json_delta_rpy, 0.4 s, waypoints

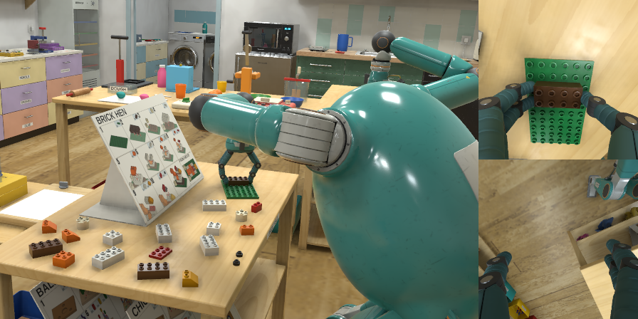R 248 -462 943, 0 1 -100, 0 100 1, 126, tips 0 -75 146, 12 74 147, -12 74 147. L 520 -116 747, 1 0 -100, -70 -71 -1, 59, tips 0 38 144, 12 -38 146, -12 -38 146. Base. Camera -402 1117 1251, 58 -77 -28, -79 -61 5

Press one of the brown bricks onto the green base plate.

{"right": {"position": {"x": 0.5, "y": 0.0, "z": 0.3}}, "left": {"position": {"x": -1.0, "y": 0.7, "z": 3.2}, "rotation": {"roll": 0.1, "pitch": 0.5, "yaw": -0.1}, "grip": 0.57, "thumb": {"thumb_x": 0.0, "thumb_y": 7.9, "thumb_z": 0.1}, "index": {"index_x": 0.0, "index_y": -7.1, "index_z": 0.0}, "middle": {"middle_x": 0.0, "middle_y": -7.1, "middle_z": -0.1}}, "base": {"forward": -0.1, "left": 0.1, "turn_left": 0.0}}
